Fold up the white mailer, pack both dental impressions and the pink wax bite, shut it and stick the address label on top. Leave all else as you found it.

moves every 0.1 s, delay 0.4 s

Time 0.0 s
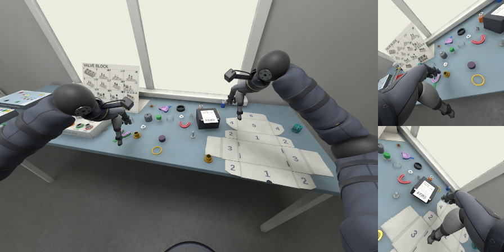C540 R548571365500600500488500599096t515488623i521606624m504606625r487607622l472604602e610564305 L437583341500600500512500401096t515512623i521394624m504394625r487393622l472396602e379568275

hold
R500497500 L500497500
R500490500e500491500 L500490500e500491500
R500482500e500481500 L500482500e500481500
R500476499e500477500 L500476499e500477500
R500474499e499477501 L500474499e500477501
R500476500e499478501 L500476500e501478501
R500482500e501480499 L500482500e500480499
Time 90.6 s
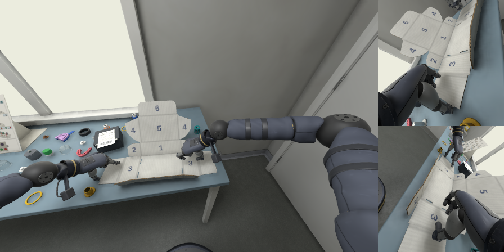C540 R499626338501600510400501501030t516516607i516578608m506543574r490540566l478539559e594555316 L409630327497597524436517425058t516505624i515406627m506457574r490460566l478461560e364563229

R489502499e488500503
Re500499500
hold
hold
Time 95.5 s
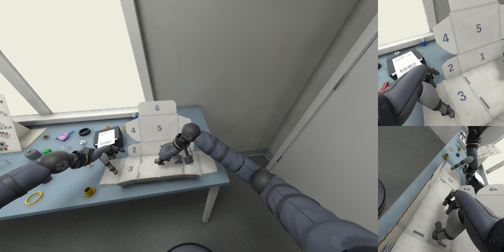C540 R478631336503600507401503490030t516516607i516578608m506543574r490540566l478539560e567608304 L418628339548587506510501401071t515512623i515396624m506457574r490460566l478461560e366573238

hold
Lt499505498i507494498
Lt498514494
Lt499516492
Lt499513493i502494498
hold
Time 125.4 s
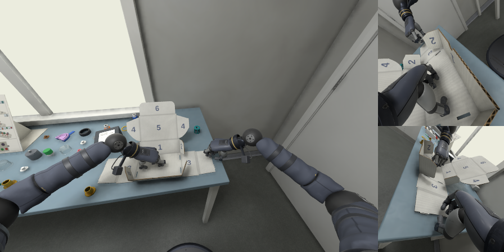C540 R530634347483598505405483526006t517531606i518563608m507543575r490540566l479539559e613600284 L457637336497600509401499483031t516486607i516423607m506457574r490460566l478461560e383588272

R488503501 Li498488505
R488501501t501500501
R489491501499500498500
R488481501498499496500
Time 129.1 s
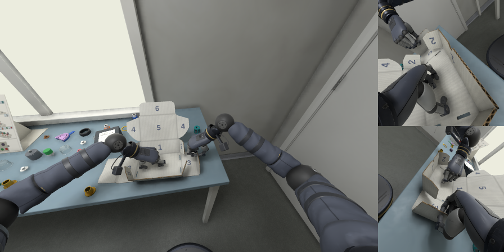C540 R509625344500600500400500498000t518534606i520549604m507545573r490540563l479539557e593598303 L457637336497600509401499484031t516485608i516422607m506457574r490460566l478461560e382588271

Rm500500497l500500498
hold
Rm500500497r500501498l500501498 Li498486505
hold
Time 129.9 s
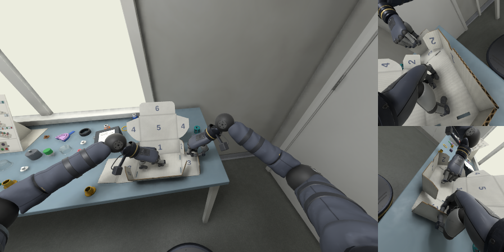C540 R509624344500600500400500498000t518534607i520549605m507546567r490542557l478541551e593598304 L457637336498600509401499484031t516485607i516422607m506457574r490460566l478461560e383588272

R501501501i502490493m500499498
R501499500
R499494500500501500500
R496489500501501500500
R493484500502500499500
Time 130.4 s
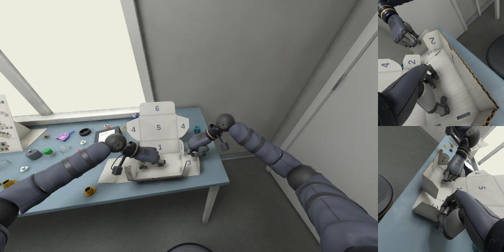C540 R510624344500600500400500498000t517535607i520549606m507546564r490542556l478542551e594598303 L457637336498600509401499484031t516485607i516422607m506457574r490460566l478461560e383588271

R490481500502500499500
R485477499503500500500
R479474499503500500500
R474475498503499500500t503515491i503489491r500501500e484488516 Lt503507499
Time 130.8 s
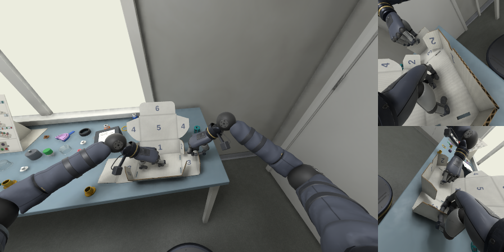C540 R509622344500600501400500499000t517535607i520549606m507545563r490542556l478542551e594597303 L457637336498600509401499484031t516485607i516422607m506457574r490460566l478461560e383588271

R470479498504499500500
R467485498504500500500
R467489498503500500500 Li498487505
R478494499502500501500
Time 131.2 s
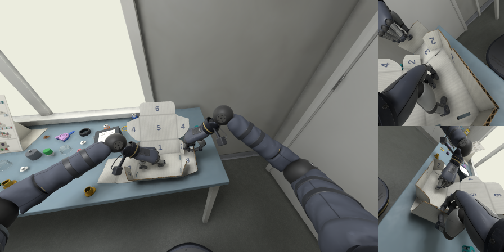C540 R504612343500600505400500499000t517535607i520549606m507545563r490542556l478542551e590594308 L457637336497600509401499484031t516486607i516422607m506457574r490460566l478461560e383588271

R490498501501500501500
hold
hold
hold
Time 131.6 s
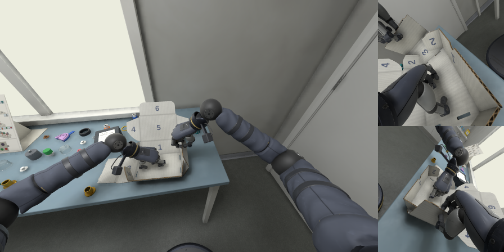C540 R492605342501600510400501498000t517535606i519550607m507545563r490543556l478542551e581590314 L457637336498600509401499484031t516486607i516422607m506457574r490460566l478461560e383588271

Rt502511494i502490493
Rt503508499i501493499
Rt502498510i497512515m500499503r500499501l500500501
Rt500473519i495540520m500498507r500499502l500500502
Rt497458515i496553512m500500508r500499505l501499503
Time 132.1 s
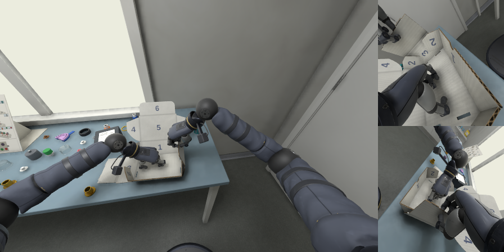C540 R490605342500599511400501498000t517535606i519550607m507545563r490543556l478542551e580590314 L457637336498600509401499484031t516486607i516422607m506457574r490460566l478461560e383588271

Rt497462506i499540501m500500506r500498508l501498504
Ri501519496m499500505l501498506
Rt500489497
Rt500495498i500502499m500500502r500500502l500499504
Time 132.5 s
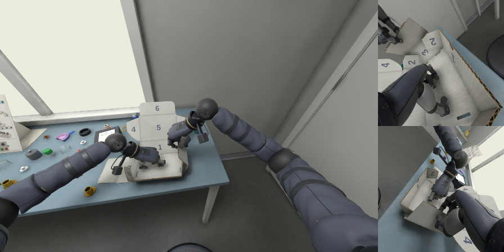C540 R489604341500599511400500498024t518521623i515576627m507543568r490542558l478542552e580590314 L457637336498600509401499484031t516486607i516422607m506457574r490460566l478461560e383588272

Rt500497499l500500502
hold
hold
hold
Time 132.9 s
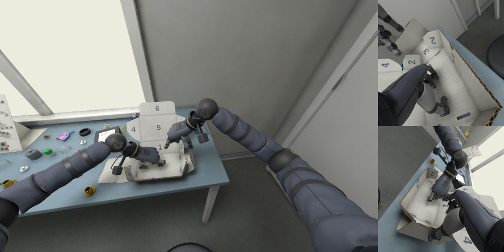C540 R489604341500599511400500498067t515491624i515603625m506543573r490540565l479539558e580590314 L457637336498600509401499484031t516486607i516422607m506457574r490460566l478461560e383588272

hold
hold
hold
hold
hold
hold
hold
Lt503507499
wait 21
Li498486505
hold
hold
hold
hold
hold
hold
hold
hold
hold
hold
hold
hold
hold
hold
hold
hold
hold
Li498486504
hold
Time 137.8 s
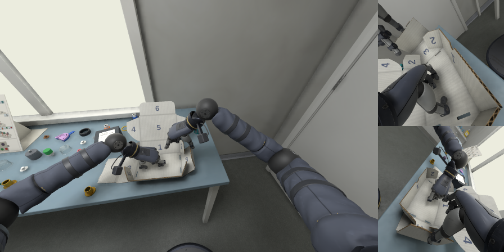C540 R489604341500599511400500498071t515487623i515603625m506544574r490540566l478539560e580590314 L457637336498600509401499484031t516485608i516422607m506457574r490460566l478461560e383588272

hold
hold
hold
hold
hold
hold
hold
hold
hold
hold
hold
Li498487505
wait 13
Lt504508499
hold
hold
hold
hold
hold
hold
R502491502497499500500t500509502i500497501 L497516499498500501500
R505479502494498500500t500518502i500488501 L498511499499500501500
R506473503492498500500 L499506500500500500500
R505475502493498500500t500512500i500490499 L500499500500499500500
R504484502496499500500t500510499i500491499 L499482500498498501500t499495499i500499501l501500499
Rt500505500i500489500 L497463499496496501500t497489498i501510497m500500498r500500498l501500498
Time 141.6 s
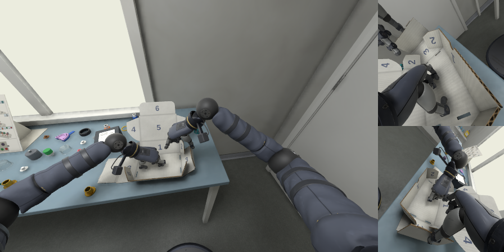C540 R490603341500600509400500498069t515489623i515602625m506544574r490540566l478539560e580589315 L457637336497600509401499484032t516486608i516422608m506457574r490460566l478461560e383588272

R501500499499500500500t500505500i500494500 L492451498496493500500t497485498i502518494m500500497r500500497l501500497
Rt500504500i500495500 L488450495496490499500t499486498i502515495m500500497r500500497
R499501499 L485452495496488498500t499503500i500497500m500500502r500500502l500500502e487477493
Rt500499500i500499500 L486456495497489497500r500500502l500500502e488479492
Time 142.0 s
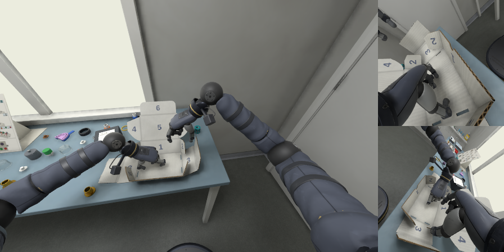C540 R493593341500600501400500495043t515508624i515587625m506544574r490540566l478539560e579584316 L457633334498600508401499483041t519490608i514413611m506457574r490460566l479461560e383587270

Rt500505500i500493500m500500499r500500499l501500499 L492473497498494498500r500500502e493487495
Rt500501500i500499500m500500501r500499500l501500500 L497490499t500503500
Rt500506500i500494500m500500499r500500499l500500499
Rt500499500i500503500m500500501r500500501l500500501
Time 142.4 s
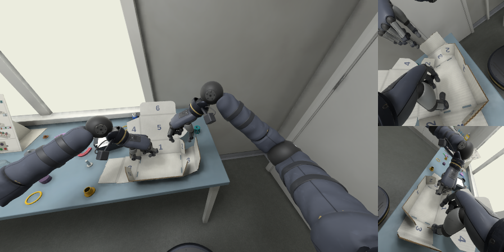C540 R492593340500600500400500495033t515514624i515579625m506544574r490540566l478539560e579584316 L452610333499600501405500468022t516479607i517427607m506457573r490460565l479461559e377576268

hold
hold
R501500499
R501499498
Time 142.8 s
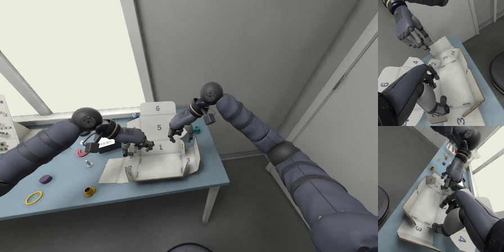C540 R492593340500600500400500495029t515516624i515576625m506544574r490540566l479539559e579584316 L450606332500600500406500465030t516484607i516422608m506456574r490460566l479461559e376575268

hold
hold
hold
Lt505505507i504505503l501500504
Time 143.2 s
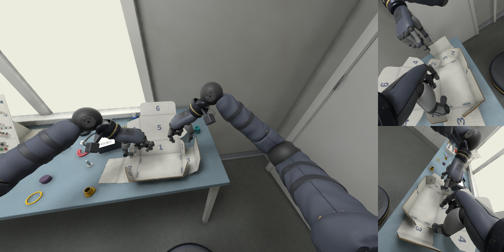C540 R493593340500600500400500495031t515515624i515578625m506544575r490540566l479539560e579584316 L450606332500600500406500465030t516484607i516422608m506456574r490460566l479461559e376575268

Lt504510506l500499506
Lt504512506i504505503l500499506
Lt503514504i503489502l500500505
Lt503514503i502489502
Lt503514502i502489502l501501503
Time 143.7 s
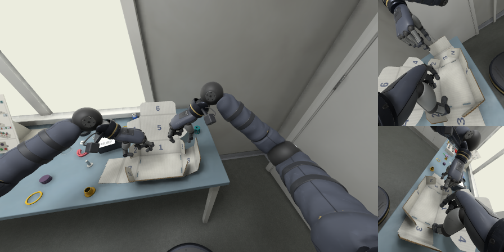C540 R493593340500600500400500495031t515515624i515578625m506544575r490540566l479539560e579584316 L450606332500600500406500465033t519489612i519426610m506456574r490460566l479461563e376575268

Lt503511501i501489501l501501503
Lt503509501i501489500l501501503
Lt503508501i500489500l501501503
Lt503507500i501489499l501500503
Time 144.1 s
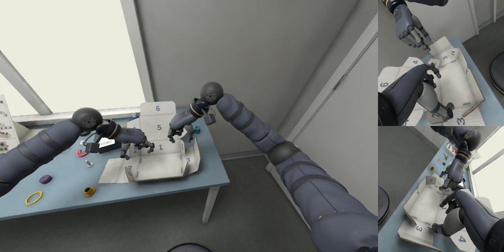C540 R493593340500600500400500495031t515515624i515578625m506544575r490540566l479539560e579584316 L450606332500600500406500465052t522504616i522417613m506456574r490460566l479461567e376575268

Lt503508499i501489498l501500503
Lt503507499i501489498l501500503
L500500499499498500500t503507499i501489497l501500503
L495500499498493498500t503507498i501489497l501500503
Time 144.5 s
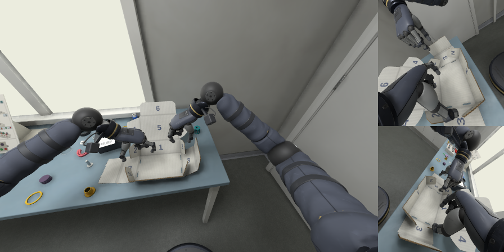C540 R493593340500600500400500495031t515515624i515578625m506544575r490540566l479539560e579584316 L450606332500600500406500465073t527517618i523402613m506456574r490460566l480462572e376575268

L490499498496487496500t502508496i500491497l501500503
L487499498495484495500t498506497i500493498l501500503
L486499498494483495500t498503498i500495499l501500503
L486499498494483495500i500496499l501500503
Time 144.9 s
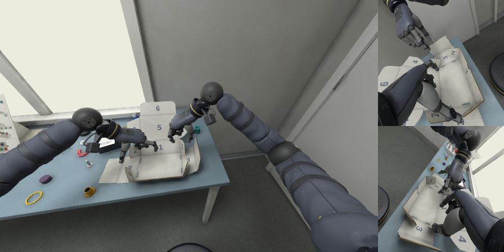C540 R493593340500600500400500495031t515515624i515578625m506544575r490540566l479539560e579584316 L450606332501600499407500463088t530526617i524389611m506456574r490460566l480463575e376575268

L487499498495484495500i500496499l501500503
L488500497495484495500i501496499l501500503
L487500497495484495500l501500503
L487499497495483495500i501497499l501500503
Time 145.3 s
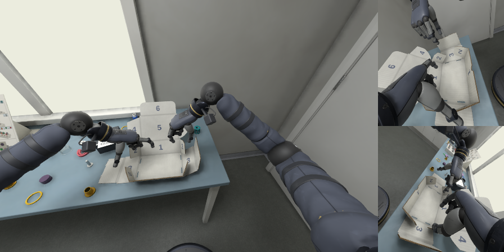C540 R493593340500600500400500495031t515515624i515578625m506544575r490540566l479539560e579584316 L444605331510599492420503440096t529532613i525379608m506456574r490460566l480463579e372574260

L487499497494483495500i500497499l500499503
L486499497494484495500i500497499l500499503
R498502499 L485500497495484495500i500497499l500499503
R484512496503499499500 L483504496495484495500i500497499l501499503
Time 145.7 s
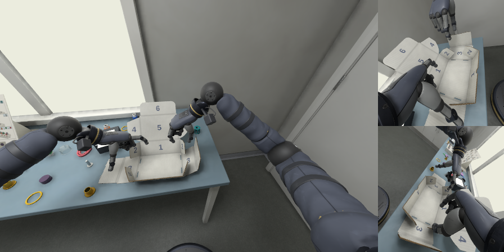C540 R493593340500600500400500495031t515515624i515578625m506544575r490540566l479539560e579584316 L439605329520597489437504422096t529532613i526375607m506456574r490460566l481463583e369572253

R469523492506498498500 L480507495494484496500i500497499l501499503
R463529491507497499500 L476511494494484496500i500497499l501499503
R467532492506497499500 L473514494494484496500i500497499l500499503
R475537494 L474517496495485496500i500497499l500499503
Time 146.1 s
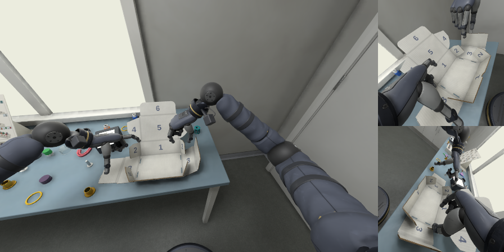C540 R490595339500600501400500495031t515515624i515578625m506544575r490540566l479539560e577585316 L433605328530594487458501409096t529532613i526371606m506456574r490460566l480463587e366569245

R483541496503499500500 L477521500495486497500i500497499l500499503
R488545497 L484529508497490499500i500497498l500499503
R491546497 L492536516498495501500i500497498l500499503
R494541499 L502540520499500503500i501497498l500499503
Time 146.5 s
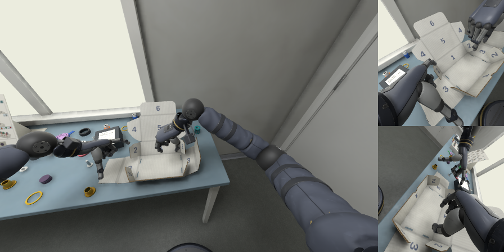C540 R477609336502600509400503491031t515515624i515578625m506544575r490540566l479539560e569591316 L423611326539591487480495402096t529532613i526367604m506456574r490460566l480461591e364564236

R497533500 L510539520500503504500l500499503e508523525
R499526500 L517531516501506504500i500497498l500499503
R500521499 L521519511501508503500i500497498
R502516499 L515509506501506502500i500497498
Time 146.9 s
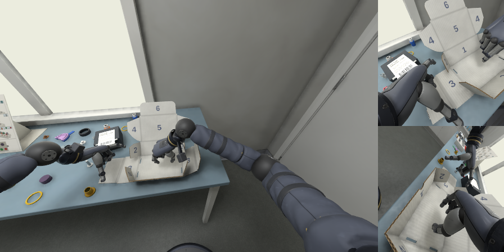C540 R473627335502599511400503491031t515515624i515578625m506544575r490540566l479539560e568599311 L419625331540591487489491401096t529532613i526363602m506456574r490460566l480460595e366570240

Ri500504501 L505504503i500497497
hold
Ri500505501
hold
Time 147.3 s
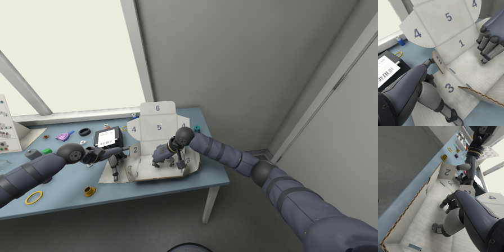C540 R471632336500599512400501491030t514514624i515576624m506544575r490540566l479539560e567602310 L425634336535592485480491402096t529532613i527359599m506456574r490460566l480459598e368576248

R503515501t502501501i501506502
Ri501507502 L499501503
hold
Ri501508501 L499501503
Rt502500500i501509501
